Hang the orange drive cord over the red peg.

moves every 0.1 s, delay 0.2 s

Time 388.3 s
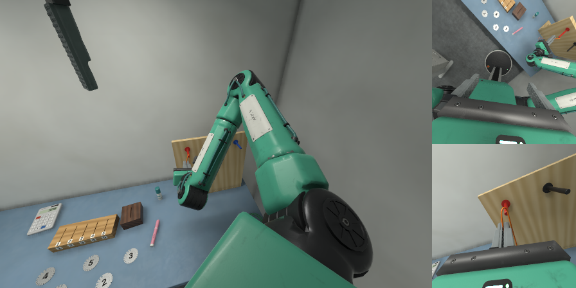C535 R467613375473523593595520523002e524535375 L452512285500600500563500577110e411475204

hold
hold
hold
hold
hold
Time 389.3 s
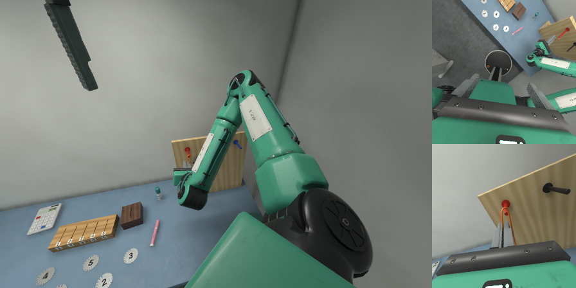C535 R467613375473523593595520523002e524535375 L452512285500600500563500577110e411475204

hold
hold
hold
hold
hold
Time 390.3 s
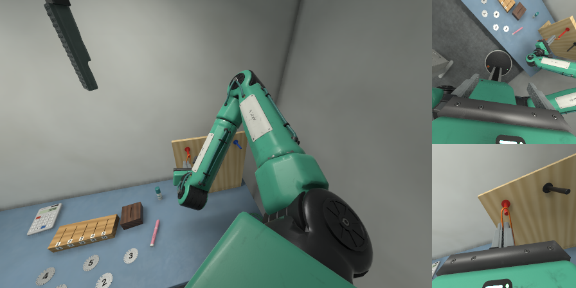C535 R467613375473523593595520523002e524535375 L452512285500600500563500577110e411475204

hold
hold
hold
hold
hold
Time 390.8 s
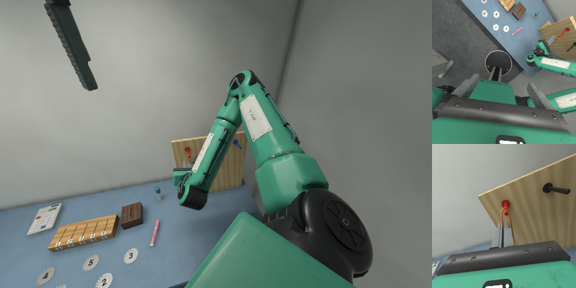C535 R467613375473523593595520523002e524535375 L452512285500600500563500577110e411475204

hold
hold
hold
hold
hold
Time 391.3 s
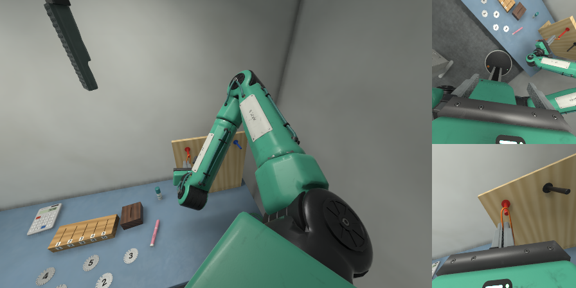C535 R467613375473523593595520523002e524535375 L452512285500600500563500577110e411475204

hold
hold
hold
hold
R500499499
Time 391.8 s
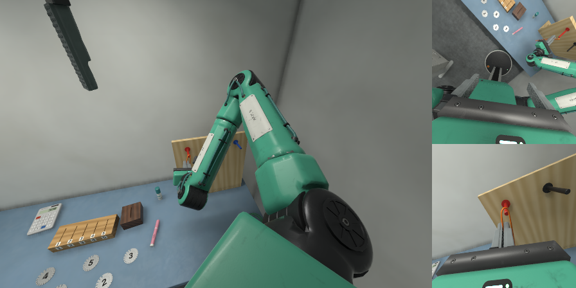C535 R467613375473523593595520523002e524535375 L452512285500600500563500577110e411475204

R500499500
R500499502501500500500
R500500503
R500500505
R499500507
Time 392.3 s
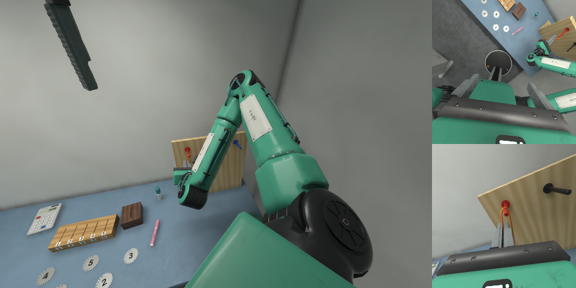C535 R467613376473522594595520523002e524535375 L453512285500600500563500577110e411475204

R498501508
R498501509
R497500510
R496500512
R496502513
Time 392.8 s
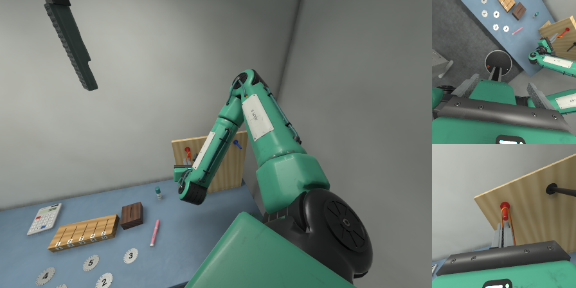C535 R466614381473522594595520523002e526535375 L453512285500600500563500577110e411475204

R496503513
R497505511
R498506508
R499506504
R500504501
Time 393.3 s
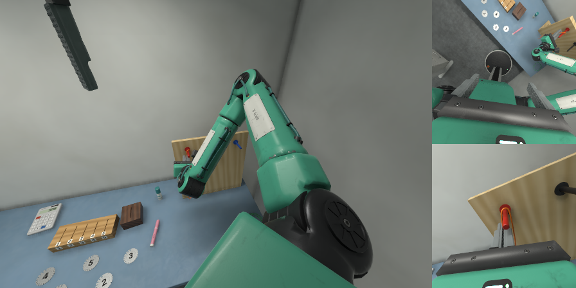C535 R464616389473522594595520523002e528535375 L452512285500600500563500577110e411475204

R500501499
hold
hold
hold
hold
